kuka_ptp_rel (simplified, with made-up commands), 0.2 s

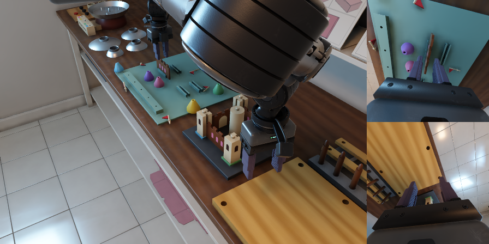R joints 71 72 -107 122 -62 -23 40, 300 -341 221, 0 0 -100, -99 -11 0, 57. L joints 56 85 -125 105 -23 -17 30, 171 492 100, 0 -1 -100, 94 34 -1, 28. Torso joints 706. Base. Camera 67 -816 748, 11 78 -61, 98 -17 -4

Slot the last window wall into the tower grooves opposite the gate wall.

L: PTP_REL {A1 -0.60, A2 -0.65, A3 -0.25, A4 -0.58, A5 1.11, A6 -0.21, A7 -0.05}
